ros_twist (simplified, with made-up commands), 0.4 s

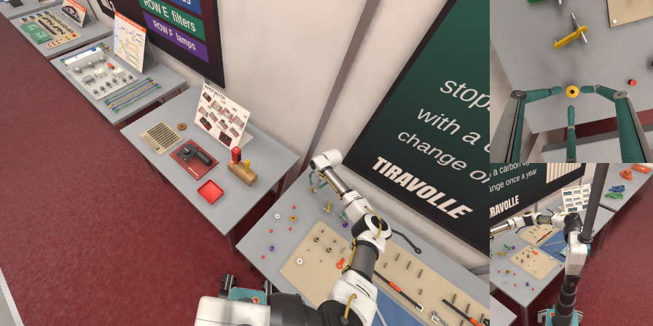R 677 -320 47, 0 0 -100, -18 98 0, 44, tips 0 -28 200, 25 14 200, -25 14 200. Base. Camera 49 1 1180, 55 8 -83, 13 -99 0

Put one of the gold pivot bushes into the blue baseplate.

twist: {linear: {x: 0.000, y: 0.004, z: -0.044}, angular: {x: 0.00, y: 0.00, z: 0.00}}
gripper: {position: 0.044}
thumb: {thumb_x: 0.000, thumb_y: 0.000, thumb_z: 0.000}
index: {index_x: 0.000, index_y: 0.000, index_z: 0.000}
middle: {middle_x: 0.000, middle_y: 0.000, middle_z: 0.000}
cmd_vel: {linear: {x: 0.000, y: 0.000}, angular: {z: 0.000}}
